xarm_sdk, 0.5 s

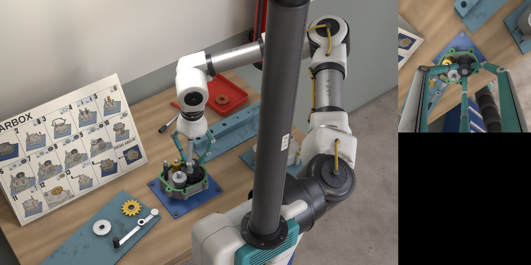R 442 -130 116, 0 0 -100, -94 -35 0, 34, tips 0 -23 199, 20 12 200, -20 12 199. Base. Camera -408 406 1342, 56 -37 -74, -54 -84 1
arm.set_servo_cartesian([441.7, -130.3, 115.6, 179.9, 0.0, -69.6])
arm.set_gripper_position(166)
arm.move_thumb(0.0, -23.2, 198.9)
arm.move_index(20.5, 11.9, 199.5)
arm.move_middle(-20.2, 11.8, 199.3)
base.move(0.0, 0.0, 0.0)

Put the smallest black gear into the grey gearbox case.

arm.set_servo_cartesian([441.0, -130.2, 98.5, 180.0, 0.0, -69.6])
arm.set_gripper_position(93)
arm.move_thumb(0.0, -17.6, 197.5)
arm.move_index(13.6, 7.1, 197.6)
arm.move_middle(-13.6, 7.9, 197.3)
base.move(-0.1, 0.1, 0.0)
